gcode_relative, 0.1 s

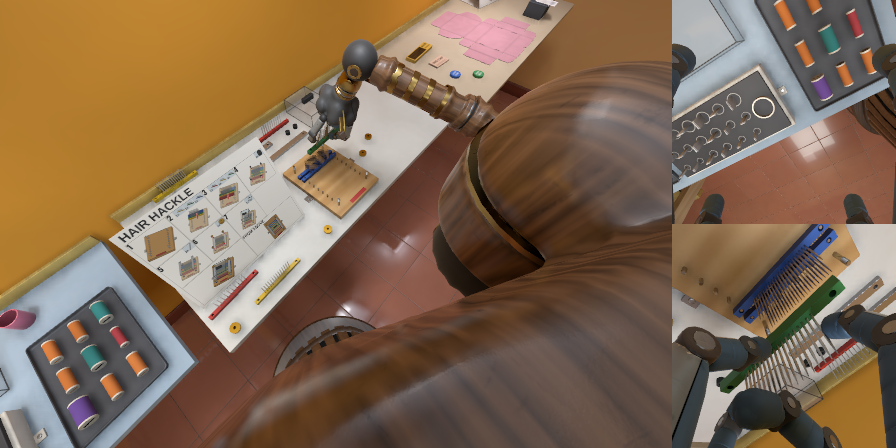R 676 -396 179, 40 10 -91, 88 25 41, 0, tips 0 -30 178, 59 0 181, 0 -26 114, -58 0 181. L 413 621 336, 0 0 -100, 50 -87 0, 195, tips 0 110 179, 110 0 179, 0 -110 179, -110 0 179. Base. Camera 88 -36 768, 40 -27 -88, -56 -83 0

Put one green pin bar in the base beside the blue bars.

T1 G91 G1 X-10.1 Y9.6 Z-15.0 A-0.2 B-0.1 C-0.3 S0.0
